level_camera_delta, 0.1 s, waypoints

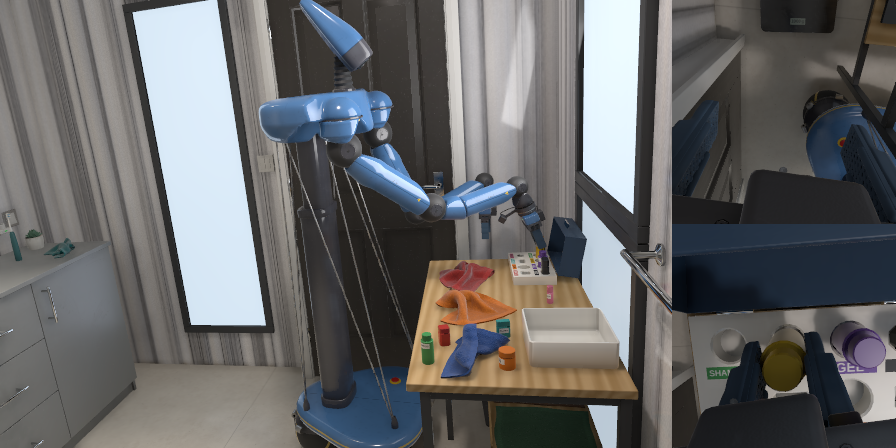R 663 617 1832, 34 94 -4, -12 0 -99, 31. L 575 677 2221, 0 100 0, -32 0 -95, 94. Base. Camera 712, -3 25 97, 99 11 0

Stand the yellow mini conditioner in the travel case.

R500506500499501500498 L501501500 B500500500
